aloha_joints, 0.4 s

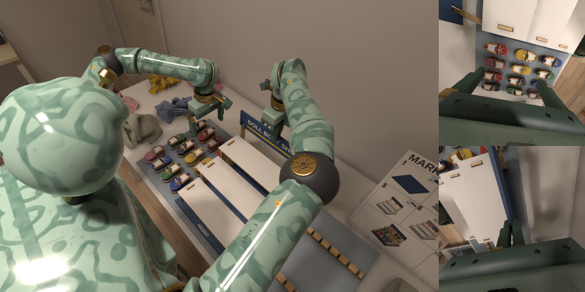R joints 118 0 -106 52 -101 107 -74, 597 -13 263, 0 0 -100, 100 0 0, 5. L joints 113 44 -99 103 131 -106 1, 506 209 210, 0 0 -100, -100 0 0, 110. Torso joints 263. Base. Camera 145 -281 799, 42 50 -76, 75 -66 -2
[1.966, 0.770, -1.726, 1.796, 2.295, -1.845, 0.023, 1.00, 2.065, 0.003, -1.852, 0.916, -1.758, 1.869, -1.299, 0.05, 0.263, 0.000, 0.000, 0.000]

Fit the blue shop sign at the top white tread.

[1.966, 0.770, -1.726, 1.797, 2.295, -1.845, 0.024, 1.00, 2.052, 0.003, -1.852, 0.921, -1.761, 1.854, -1.286, 0.00, 0.263, 0.000, 0.000, 0.000]
